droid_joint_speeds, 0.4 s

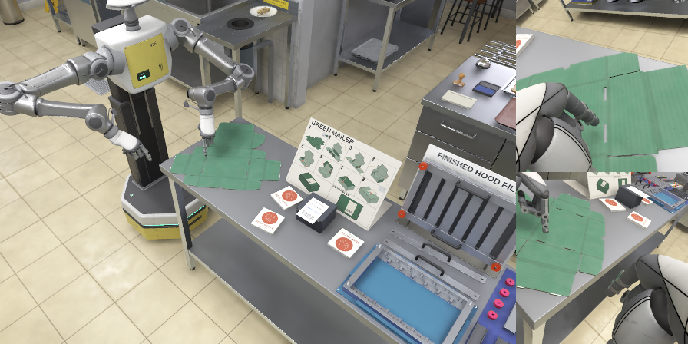R joints 0 95 -15 141 69 -42 43, 448 -336 128, -13 20 -97, 94 34 -6, 73, tips 9 -10 133, 17 112 134, 6 47 81, -11 43 71. L joints 56 29 -63 118 47 -84 63, 532 -45 61, -26 -1 -97, -84 49 22, 73, tips 9 10 133, 17 -111 135, 6 -47 80, -11 -44 71. Torso joints 745. Base. Camera 1723 -945 1245, -50 54 -68, 73 68 -1

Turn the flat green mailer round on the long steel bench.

[0.78, -0.62, -0.60, 0.00, 0.07, -0.58, -0.35, 0.29, 0.000, 0.000, 0.000, 0.000, 0.000, 0.000, 0.000, 0.000, 0.000, 0.000, 0.000, 0.000, 0.00, 0.00, 0.00, 0.00, 0.00, 0.00, 0.00, 0.30, 0.000, 0.000, 0.000, 0.000, 0.000, 0.000, 0.000, 0.000, 0.000, 0.000, 0.000, 0.000, 0.000, 0.000, 0.000, 0.000]
